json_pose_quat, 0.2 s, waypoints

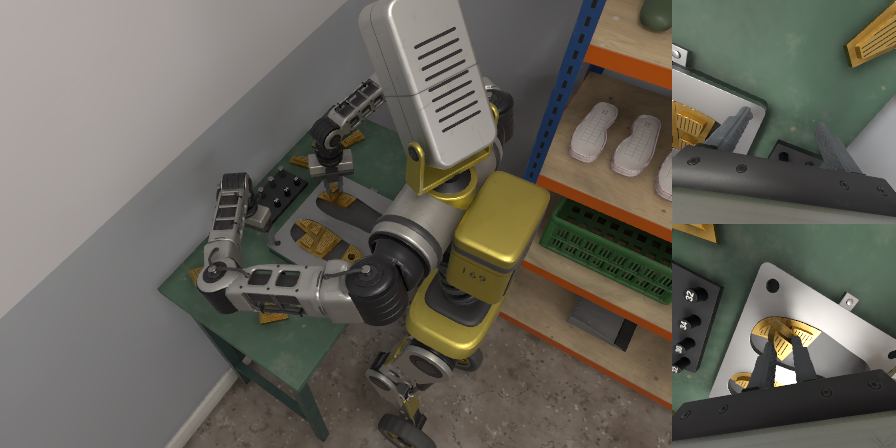R 394 -124 77, 0 0 -100, -77 -63 0, 21. L 495 100 63, 1 0 -100, 98 18 1, 84. Base. Camera -154 539 1169, 36 -43 -83, -83 -55 -8
{"right": {"position": [0.394, -0.124, 0.077], "rotation": [0.001, 0.903, -0.429, -0.001], "gripper": 0.021}, "left": {"position": [0.495, 0.100, 0.063], "rotation": [0.003, 0.639, 0.769, 0.001], "gripper": 0.084}, "base": [0.000, 0.000, 0.000]}

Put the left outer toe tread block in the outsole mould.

{"right": {"position": [0.411, -0.010, 0.077], "rotation": [-0.001, 0.894, -0.447, 0.001], "gripper": 0.016}, "left": {"position": [0.547, 0.200, 0.063], "rotation": [0.001, 0.330, 0.944, 0.001]}, "base": [-0.001, 0.000, 0.000]}
